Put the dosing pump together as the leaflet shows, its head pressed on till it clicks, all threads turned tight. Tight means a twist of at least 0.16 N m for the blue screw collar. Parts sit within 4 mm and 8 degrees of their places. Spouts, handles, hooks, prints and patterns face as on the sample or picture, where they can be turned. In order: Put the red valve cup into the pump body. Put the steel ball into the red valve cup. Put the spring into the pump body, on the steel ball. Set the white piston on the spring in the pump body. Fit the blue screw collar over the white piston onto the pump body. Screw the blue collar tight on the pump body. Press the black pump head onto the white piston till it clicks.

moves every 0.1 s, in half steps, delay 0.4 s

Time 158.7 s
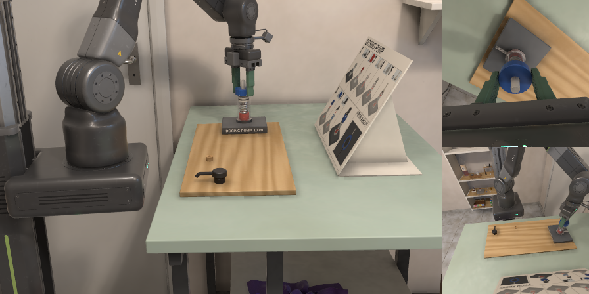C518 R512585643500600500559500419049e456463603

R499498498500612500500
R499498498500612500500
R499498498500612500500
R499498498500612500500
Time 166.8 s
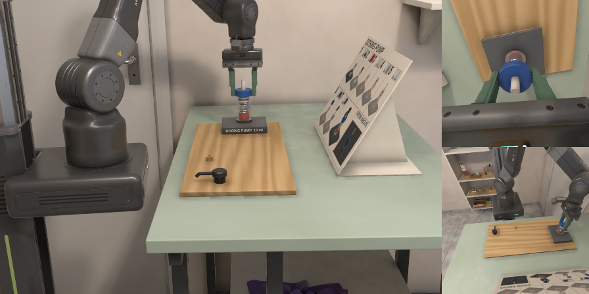C518 R512585643500600500403500523049e456464604

R497500497500610500500
R497500497500612500500
R497500497502612500500
R497500497502610500500
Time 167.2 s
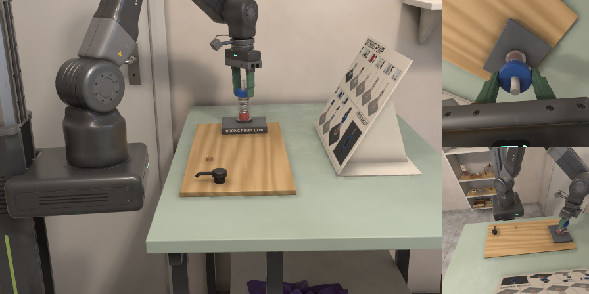C518 R512585643500600500450500586049e456464604

R496500499500610500500
R496500499500612500500
R498500500502610500500
R498500500500596500500
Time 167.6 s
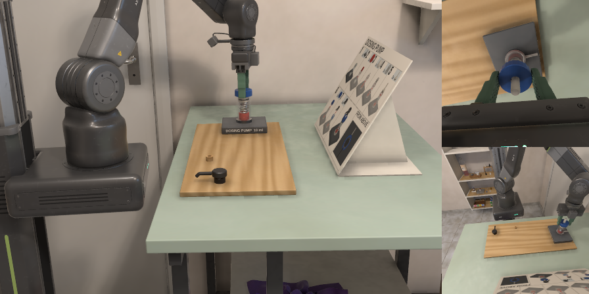C518 R512586643500600500528500596049e456464604

R498500500500578500500
R499500498500562500500
R499498498500550500500
R499498498500530500500
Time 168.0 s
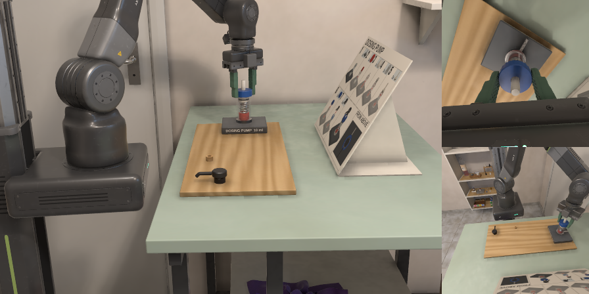C518 R512586643500600500588500547049e456464604

hold
hold
R499498498500504500511
hold
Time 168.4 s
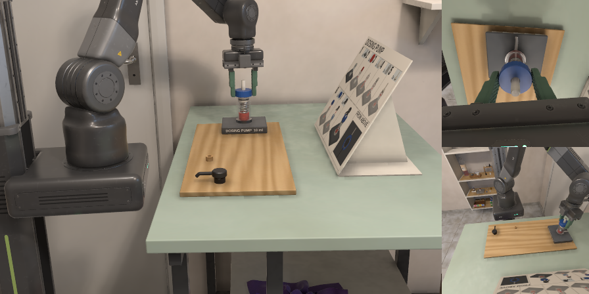C518 R512586644500600500600500509050e456464604

hold
hold
hold
hold
hold
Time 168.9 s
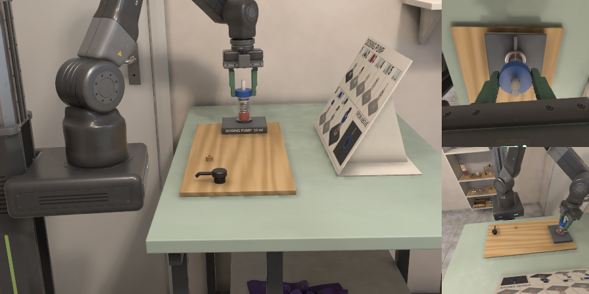C518 R512586644500600500600500507051e456464604

hold
R499480498
R497460495502498500500
R496438483502492500500
R494434466500484500496
R489458434500476498500
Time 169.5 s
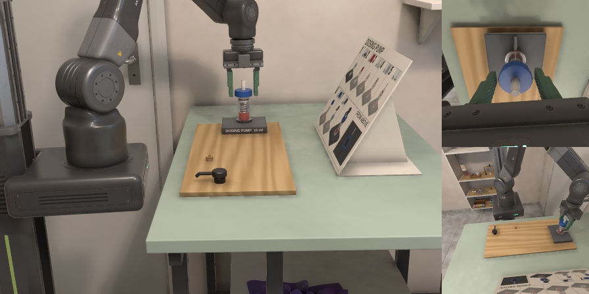C518 R512585643500600499600500506060e456464604

R483492406500470500500
R482512395500466500500
R482516401498462500500
R483516408498462500500
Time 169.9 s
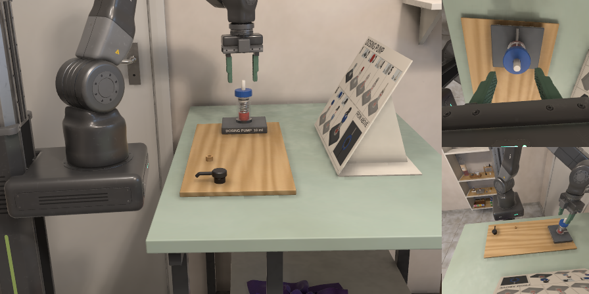C518 R511573639500600500599500514060e451460597

R486514412500462500500
R487514415500462500500
R487512417498462500500
R484514420498462500500
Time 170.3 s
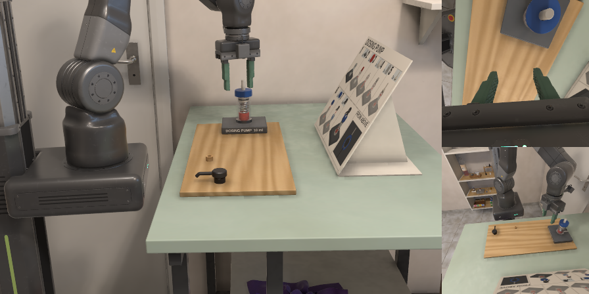C518 R507576618500600500592500539056e447455587

R485514423500462500500
R486512421500462500500
R486512421498462500500
R486514419498462500500
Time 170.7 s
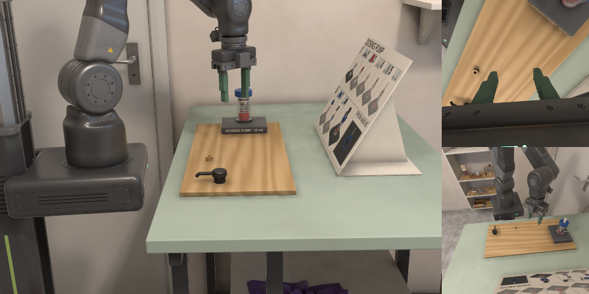C518 R505579600500600500578500563056e444453579

R486514419500462500500
R485514414500462500500
R486516412498462500500
R485520408498462500500
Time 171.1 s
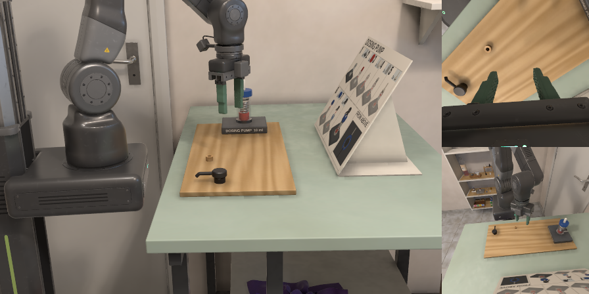C518 R502582583500600501557499582056e443452574

R484526402498464500500
R483534399498466500500
R484542404498470500500
R487550423498480500500
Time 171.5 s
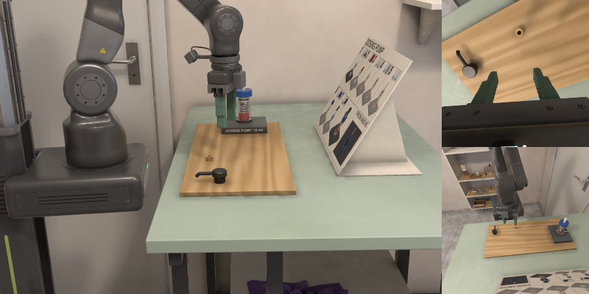C518 R499585565500600501532499595056e443452569

R490552444498490500500
R495546468
R497534487
R499518498
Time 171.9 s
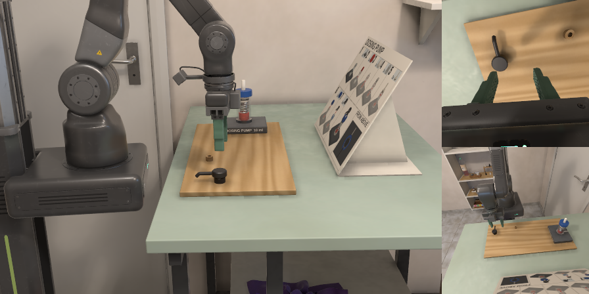C518 R495593545500600501509499600056e451454563

R498506500500500500500
hold
hold
hold
